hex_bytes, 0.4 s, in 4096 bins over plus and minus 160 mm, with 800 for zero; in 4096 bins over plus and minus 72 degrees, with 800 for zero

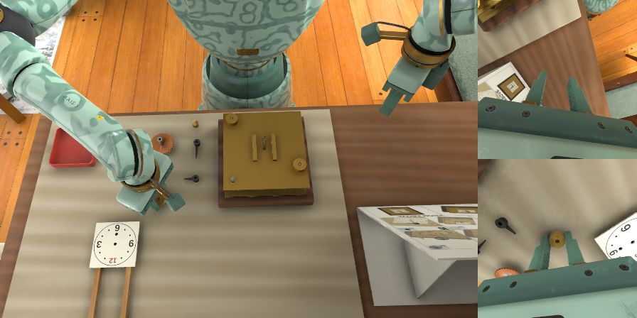R -188 679 239, -1 100 0, -43 0 -90, 26. L 272 531 377, 0 100 -1, 59 1 81, 36. Base. Camera 706, -2 90 44, 100 3 0

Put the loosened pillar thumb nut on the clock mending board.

7FF80183B800800800FFF800800800800800800AC7800800800
